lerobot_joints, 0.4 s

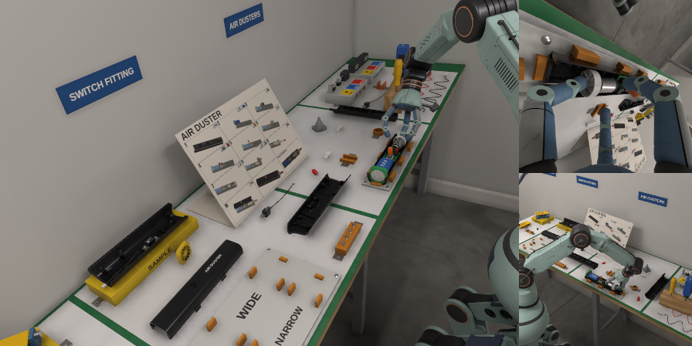R joints 34 42 79 29 83 -151, 427 -188 864, -15 59 -79, -18 77 61, 57, tips 0 -37 147, 31 18 147, -31 18 147. Torso joints 202. Base. Camera -105 837 1498, 65 -52 -55, -68 -72 -12
{"j1.pos": 34.5, "j2.pos": 42.2, "j3.pos": 78.7, "j4.pos": 29.4, "j5.pos": 83.0, "j6.pos": -151.4, "grip.pos": 40, "thumb_x.pos": 0.0, "thumb_y.pos": -37.3, "thumb_z.pos": 146.9, "index_x.pos": 31.1, "index_y.pos": 18.2, "index_z.pos": 146.9, "middle_x.pos": -31.3, "middle_y.pos": 17.7, "middle_z.pos": 146.9, "t1.pos": 202.0, "forward.pos": 0.0, "left.pos": 0.0, "turn_left.pos": 0.0}

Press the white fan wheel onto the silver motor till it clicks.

{"j1.pos": 32.9, "j2.pos": 40.5, "j3.pos": 83.1, "j4.pos": 30.2, "j5.pos": 80.1, "j6.pos": -151.5, "grip.pos": 32, "thumb_x.pos": 0.0, "thumb_y.pos": -34.4, "thumb_z.pos": 146.7, "index_x.pos": 31.3, "index_y.pos": 18.4, "index_z.pos": 146.9, "middle_x.pos": -31.2, "middle_y.pos": 17.6, "middle_z.pos": 146.9, "t1.pos": 201.9, "forward.pos": 0.1, "left.pos": -0.3, "turn_left.pos": 0.0}
